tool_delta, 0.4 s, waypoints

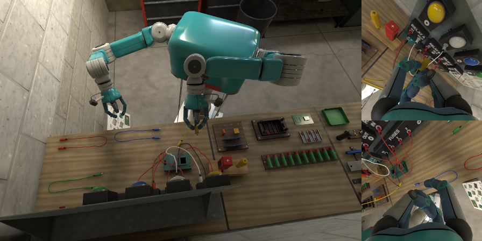R -272 754 375, 23 80 -55, -31 60 74, 0, tips 0 22 80, 15 0 123, 0 -7 98, -15 0 123. L 63 618 260, 6 74 -67, 7 -67 -74, 0, tips 0 -22 80, 10 0 122, 0 7 98, -12 0 123. Base. Camera 1860, 1 91 42, 100 -1 0

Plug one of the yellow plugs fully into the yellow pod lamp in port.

R500500500500500500500t500501505i500500500m500490489r500500500 L494502491t500499505i485500491m500509488r512500494 B500500499
